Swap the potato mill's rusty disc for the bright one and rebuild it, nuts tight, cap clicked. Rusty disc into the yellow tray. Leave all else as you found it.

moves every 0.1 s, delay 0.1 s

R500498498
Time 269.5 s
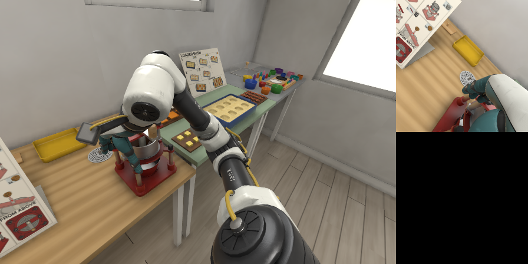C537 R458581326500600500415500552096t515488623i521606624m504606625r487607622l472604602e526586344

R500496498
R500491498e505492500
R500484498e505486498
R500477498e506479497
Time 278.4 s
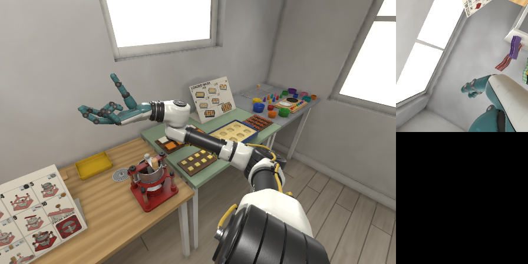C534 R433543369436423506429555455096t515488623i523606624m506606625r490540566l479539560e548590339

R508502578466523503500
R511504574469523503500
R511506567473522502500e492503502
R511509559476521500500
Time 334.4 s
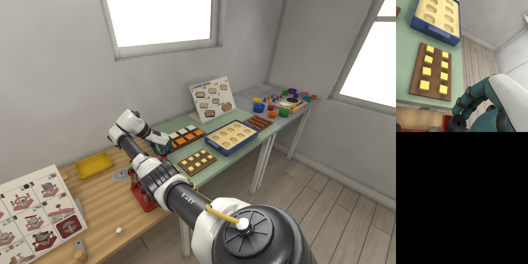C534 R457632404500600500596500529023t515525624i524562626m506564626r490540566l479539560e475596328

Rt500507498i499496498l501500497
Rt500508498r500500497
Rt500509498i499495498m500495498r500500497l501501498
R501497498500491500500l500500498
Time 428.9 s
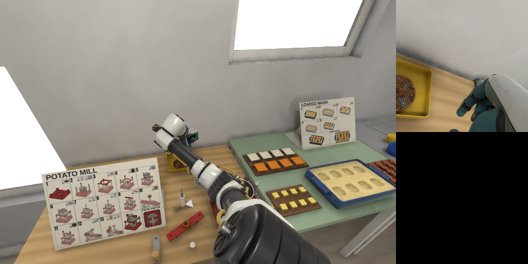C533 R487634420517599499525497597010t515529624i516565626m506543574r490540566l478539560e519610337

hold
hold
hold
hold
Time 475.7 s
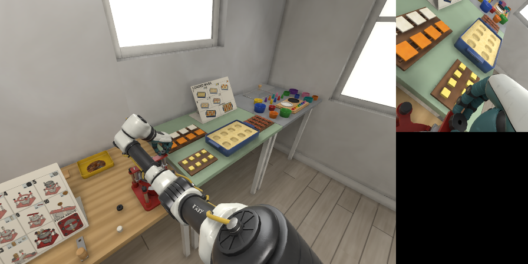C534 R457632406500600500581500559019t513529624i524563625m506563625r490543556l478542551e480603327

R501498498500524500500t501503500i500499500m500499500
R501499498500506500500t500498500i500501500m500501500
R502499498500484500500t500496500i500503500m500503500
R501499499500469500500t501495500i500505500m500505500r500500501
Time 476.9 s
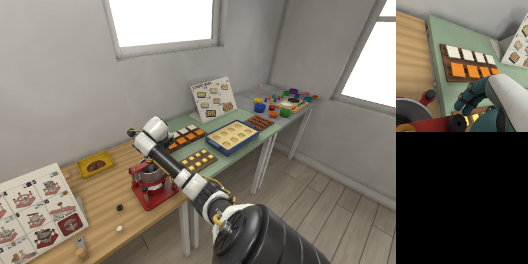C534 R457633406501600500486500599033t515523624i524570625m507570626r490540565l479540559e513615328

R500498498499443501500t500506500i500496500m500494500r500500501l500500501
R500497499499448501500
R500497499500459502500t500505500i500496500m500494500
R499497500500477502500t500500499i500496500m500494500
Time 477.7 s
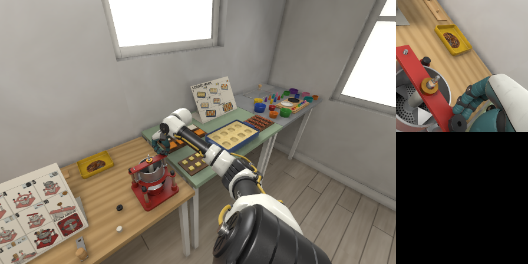C534 R457632405500600500410500543023t516525624i524563625m507564625r490540566l479539560e531602337

R501499499500541500500t500503500i500499500m500499500
R500499499500552500500t501508499i499498499m500497500r500500498l500500498
R500498499500557500500t501510498i499497498m500496499r500500497l501500497
R500498499501560500500t501510498i499495498m499495498r500500497
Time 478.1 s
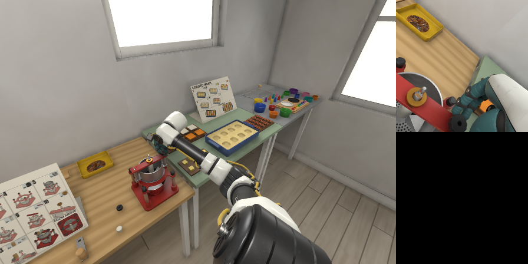C534 R457632405500600500447500585021t515527624i524562625m507563625r490540565l478539559e523611332

R500498500500561499500t501511497i499494498m499495498r500500497l501501497
R500498499500561499500t501512497m500494498r500500497
R500498498500561499500r500500497l500500498
R500498498500561499500t502513497i498492498m500493498r500500497l500500498
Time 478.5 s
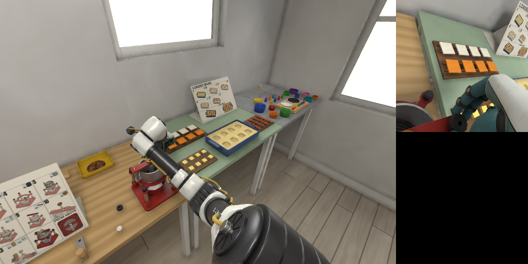C534 R458632406499600500527501596019t514527624i524561625m506563625r490540561l479540555e498615325

R500498498500558499500l500500498
R500498498500551499500r500501497l500501498
R500498498499545499500t502512497i499494498m500494498
R500498498499532499500t501506499i500497499m500497499r500500499
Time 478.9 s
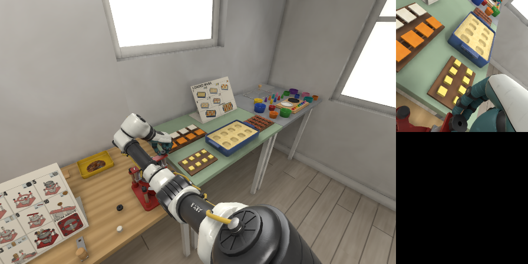C534 R458632406499600501586500552019t514527624i523561625m506562625r490540558l478541553e479601327

Rt500499500i500501500m500501500r500499502l500499501
R500498497500492500500t500497500i500503500m500502500
R501498498500474500500t501495500i500504500m500504500
R501498498500462500500t501495500i500509500m500507500r500500502l500500502
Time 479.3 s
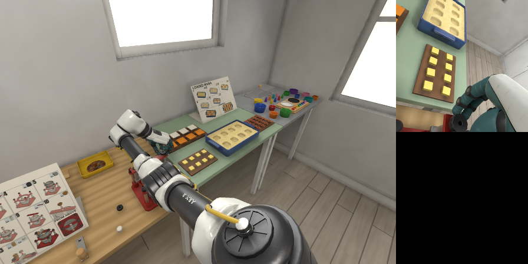C534 R458632405500600500591500542024t514525624i524564625m506565625r490540559l478540553e479602327

R501498499500453500500t501498500m500507500l501499504
R500499498500445500500i500505500m500504500r500500502
R501498499500440500500i500501500m500501500r500500502l501500504
R500498499500439501500m500499500r500500502l500500502
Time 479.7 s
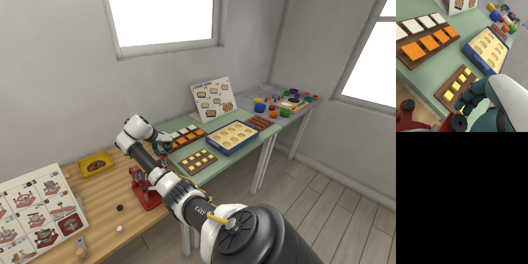C534 R458633405501600500545500589034t515522624i524571625m506572625r490540562l479539557e497615325

R500497499500439501500r500500502l500500502
R499498498500440501500r500500502
R499497498500441501500r500500502
R499498498499441501500t500505500i500495500m500495500r500501502
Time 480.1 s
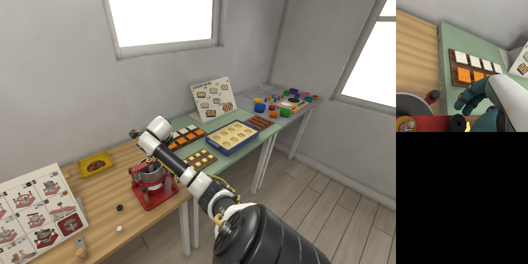C534 R457633405501600500464500593034t515522624i524571625m506571625r490539564l479539559e523612331

R500497499499446501500
R500497499500452501500i500494500m500495500
R500497500500469502500t500504500i500494500m500494500
Rt500499500i500494500m500495500
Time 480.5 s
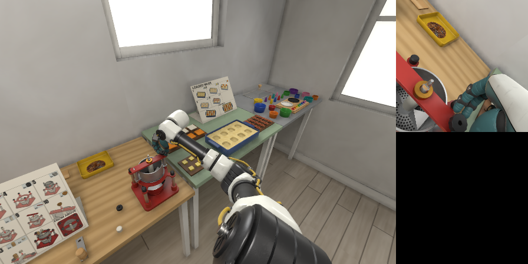C534 R457633405501600501412501547024t515526624i524565626m506565626r490540566l479539559e531602337

Ri500494500m500499500
hold
Rt500508499i499498499m500497499
Rt500513497i499497498m500494498r500500497l500500498
Rt500509498i499498498m500496498l501500497
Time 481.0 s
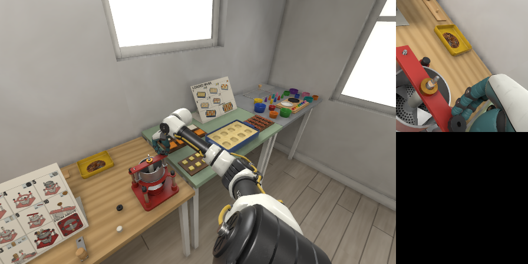C534 R457632405500600500410500543022t516525625i524561626m506563626r490540566l479539559e532601338

Rt500509498i499496499m500496498r500500497
R500498498500502500500t500510498i499494499m499494498r500500497l501501497
R500498498500517500500
R500498499500534500500t500511497r499500497l500500498
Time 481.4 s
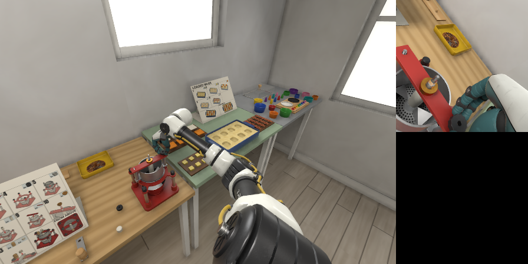C534 R457632405500600500411500545020t516527624i524561626m506562625r491540561l479540556e532602337

R500498499500548500500i499495498r499500497l500500498
R500498499500556500500t502513497i499494498l500500498
R499498499500560500500t502514496m500493497r500501498l500501498
R499498499500560499500t502515496i498493498r500501498l500501498
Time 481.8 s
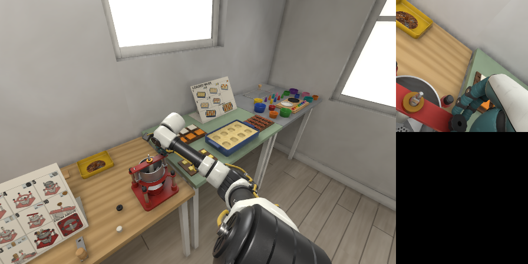C534 R457632405499600500458500591019t515527624i524561626m506562626r490540558l479540553e520613330

R499498499500561499500
R500498498500561499500r500501499l500501499
R500498498500560499500
R500498498500560499500
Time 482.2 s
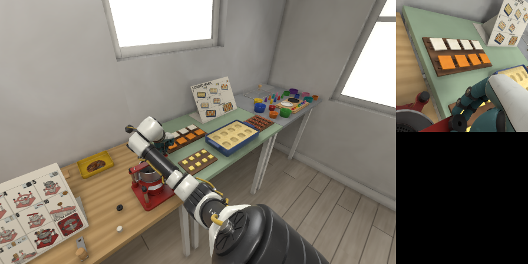C534 R458633406499600500539501592019t515527624i523561626m506562625r490541557l478541551e494614325

R500498498500554499500r500502499
R500498498499548499500
R500498497499537499500t502509498i499496498m500495498r500501500
R500497497499521499500t501501500i500499500m500499500r500499500
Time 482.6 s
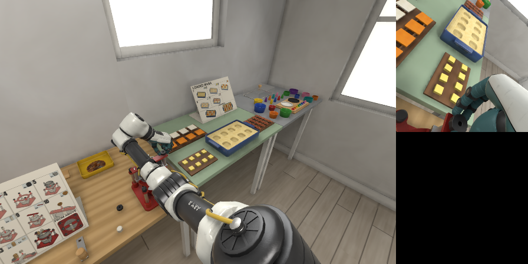C534 R458633406500600501587500550019t514528624i523561626m506562625r490543556l478542551e480603327

R500498498500501500500t500498500i500502500m500501500
R500498498500481500500t500496500i500504500m500503500r500499500
R501498498500467500500t501493500i500510500m500507500r500499502l500499501
R501498498500456500500t501496500i500510499m500508499l500500503
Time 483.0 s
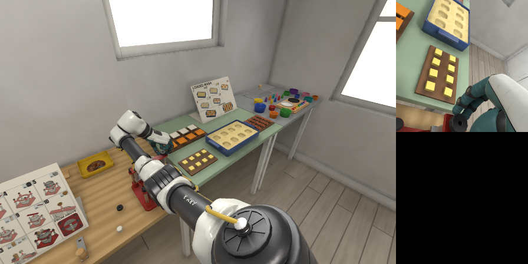C534 R458632405500600500588500548025t514524624i524565626m506565626r490542556l478541551e481604326

R501498499500448500500t501499500i500506499r500499506l500499503
R500498499500442500500i500501500m500501500r500499504l501497504
R500498499500440500500t500501500i500499500l501498505
R500498498500439501500t500501500r500500502
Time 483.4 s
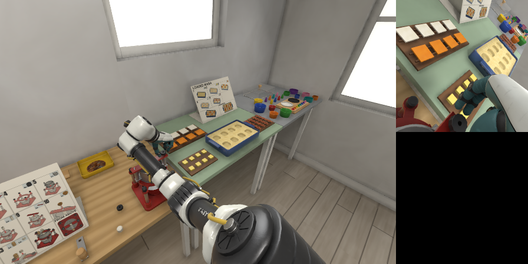C534 R458632406501600500543500590035t515522624i524572625m506572625r490540561l478540555e495614325

R500498498500440501500i500499500l500501503
R500497498500440501500r500500502
R499498498499440501500m500499500r500500503l500500501
R499497498499444501500t500504500i500496500m500495500
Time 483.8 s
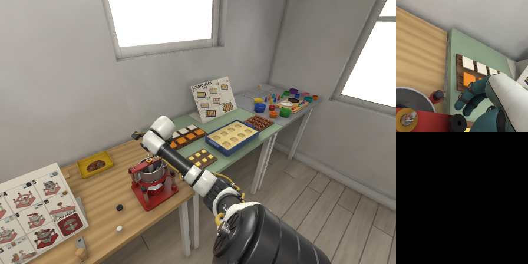C534 R457633405501600501452500588033t515523624i524571625m506571625r490540564l479539559e526610333

R500497499499449501500
R500497500500462501500t500504500i500496500m500495500
Rt500504500i500496500m501495500
Rt500499500i500496500m501495500
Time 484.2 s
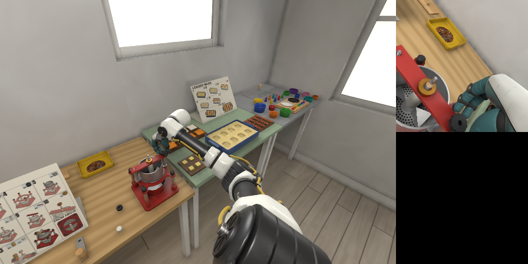C534 R457632405501600501410501544025t515526624i524567625m506565626r490540566l478539560e531602337

Ri500496500m500497500
R501499500499510501500i500496500m500500499
R501499500499527500500i500496500
R500499499500543500500t500502500i499500500m500498499
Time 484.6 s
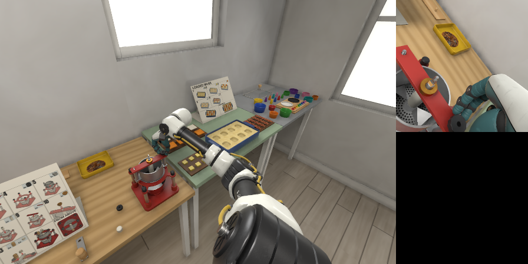C534 R457632405500600500414500550023t515524624i524562625m507563625r491540566l478539560e532603337

R500498498500554500500t500507499i499498499m500495499r500500499l500500499
R500498498501559500500t501512497i499496498m499493498r500500497l501500497
R500498499500560500500t502515496i499493497m499492497
R499499499500561499500i499493498r500500497l501501497
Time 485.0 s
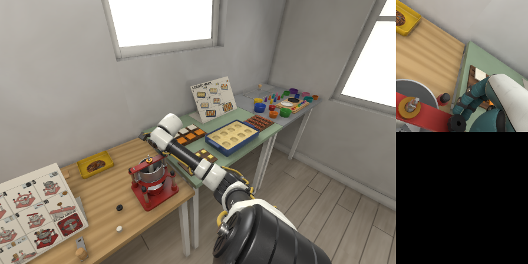C534 R457632405499600500470500595020t515527624i523562625m506562625r491540564l479539558e516615329

R500498499500561499500i499493498r499500497l501500497
R499498498500561499500l500500498
R500498498500560499500r500500497l500500498
R500498498500556499500
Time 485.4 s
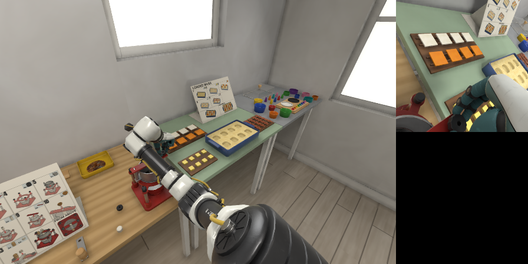C534 R458633406499600500550501586019t515527624i523561625m506561625r490540561l479539555e491612325

R500498498500550499500r500501497l500501498
R499498498499544499500t501511498i499495499m500494498
R500498497499528499500t500504499i500498499m500498499r499500500l501500500
R500498497500510500500t500499500i500501500m500501500r500499502l500499501
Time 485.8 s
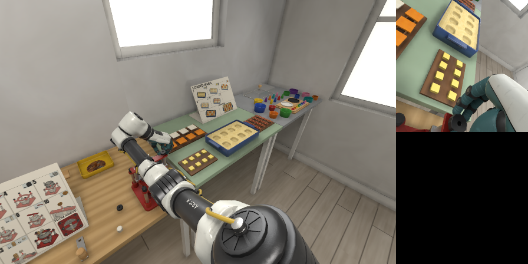C534 R458632406500600500593500537019t514527624i523562625m506562625r490541558l479540553e476597328

R500498498500488500500t501497500i500503500m500503500
R500498498500471500500t501495500i500505500m500504500
R500498498500459500500t501495500i500507500m500508500r500500502l501500502
R501498499500450500500t500499500m500508500r500501504l501500504
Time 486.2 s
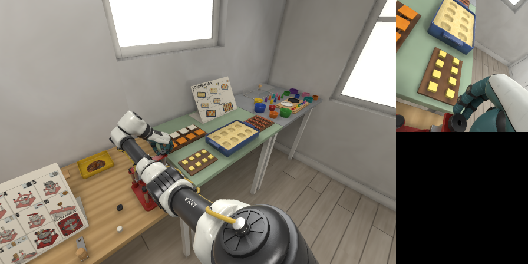C534 R458633405500600500583500556028t515523624i524566625m506566625r490540560l478539554e483606326

R501498499500444500500m500504500r500500504
R501498499500441500500r500501503l500500503
R500498498500440500500r500500502
R499497499500439500500r500500502l500500502
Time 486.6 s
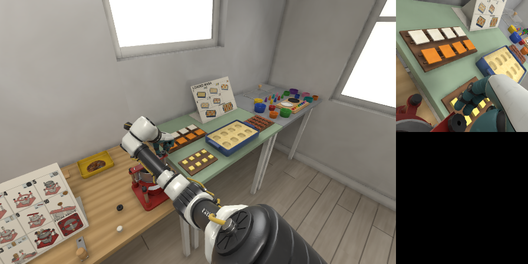C534 R458633406500600500521500598033t515523624i524570625m506572625r490540564l479539558e505616326

R499497498500440501500
R499497498499441501500
R500498498499442501500t500504500i500496500m500495500
R500497499499447501500
